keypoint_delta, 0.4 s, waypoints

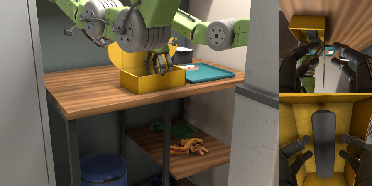R 72 335 1245, 0 100 0, 52 0 -85, 57, tips 19 -37 146, 18 36 146, -18 37 146, -18 -37 146. L -137 194 1207, 56 76 33, -52 1 86, 26, tips 19 21 146, 18 -21 146, -18 -21 146, -18 21 146. Base. Camera 1183, 0 32 95, 100 1 0

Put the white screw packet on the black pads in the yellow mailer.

R530451499495501538492501460t500482500i500519500m500518500r500482500 L500500500498499503503499495t500499500i500500500m500500500r500500500
